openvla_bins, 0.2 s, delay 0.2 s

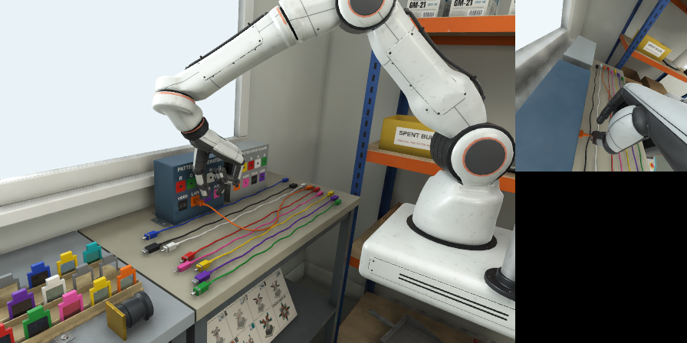R -120 51 918, -16 90 40, 81 -11 57, 8, tips 22 45 177, 22 87 178, 9 62 105, -14 57 94, -30 56 84. Base. Camera 427, 6 -95 -30

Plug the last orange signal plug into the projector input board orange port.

151 123 150 127 157 136 12 128 128 128 128 128 128 128 128 128 128 128 128 128 128 128 128 128 128
